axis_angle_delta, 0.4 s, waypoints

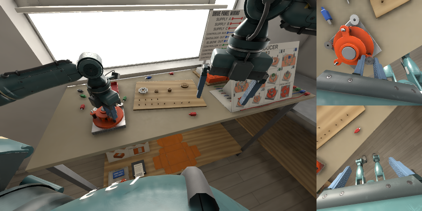R 408 -86 219, 0 0 -100, 0 -100 0, 110. L 367 288 79, 1 0 -100, -33 -95 0, 24. Base. Camera 109 22 427, 71 19 -68, 26 -97 0

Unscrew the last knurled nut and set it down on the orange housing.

left position: 0.0 0.0 0.0; rotation: -0.02 0.00 1.00 32.4; gripper: 1.3
base: 0.0 0.0 0.0
